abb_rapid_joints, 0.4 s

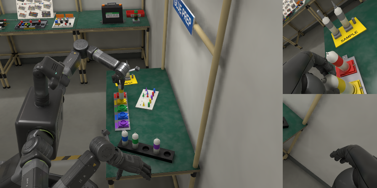R joints 127 81 -87 115 89 -83 29, 451 -368 1022, 0 0 -100, 100 9 0, 96, tips 15 -12 123, 21 106 124, 4 106 125, -13 107 122, -28 104 102. L joints 141 60 -136 108 84 -106 142, 434 438 893, 0 0 -100, 26 -97 0, 26, tips 16 -25 124, 25 -64 125, 6 -68 125, -10 -43 56, -22 -42 51. Torso joints 179. Base. Camera 418 -1005 1898, 8 80 -60, 99 -11 0
T_ROB_R: MoveAbsJ [127.2,80.9,-86.7,114.7,88.6,-83.3,29.4], vmax, fine, tool0;
T_ROB_R: g_MoveTo 96.0;
T_ROB_R: Set_thumb [15.0,-12.0,123.1];
T_ROB_R: Set_index [21.1,105.6,124.2];
T_ROB_R: Set_middle [3.9,106.3,125.3];
T_ROB_R: Set_ring [-12.5,106.7,121.6];
T_ROB_R: Set_little [-28.1,104.4,102.2];
T_ROB_L: MoveAbsJ [140.9,59.8,-135.8,107.8,84.0,-106.1,142.4], vmax, fine, tool0;
T_ROB_L: g_MoveTo 25.5;
T_ROB_L: Set_thumb [15.8,-25.5,124.3];
T_ROB_L: Set_index [25.0,-64.4,125.5];
T_ROB_L: Set_middle [6.3,-67.6,125.1];
T_ROB_L: Set_ring [-10.5,-43.2,55.6];
T_ROB_L: Set_little [-22.2,-42.1,51.1];
Set_torso [178.5];
Set_base [0.0,0.0,0.0];

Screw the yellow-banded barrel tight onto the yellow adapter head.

T_ROB_R: MoveAbsJ [127.0,80.9,-86.9,114.8,88.5,-83.1,29.4], vmax, fine, tool0;
T_ROB_L: MoveAbsJ [136.3,61.2,-133.5,108.4,81.4,-105.6,143.7], vmax, fine, tool0;
T_ROB_L: g_MoveTo 10.6;
T_ROB_L: Set_thumb [18.7,-45.9,118.8];
T_ROB_L: Set_index [22.6,-52.2,121.6];
T_ROB_L: Set_middle [5.9,-56.8,121.2];
T_ROB_L: Set_ring [-10.7,-43.5,55.3];
T_ROB_L: Set_little [-21.5,-41.2,50.8];
Set_torso [179.7];
Set_base [0.0,0.1,0.0];
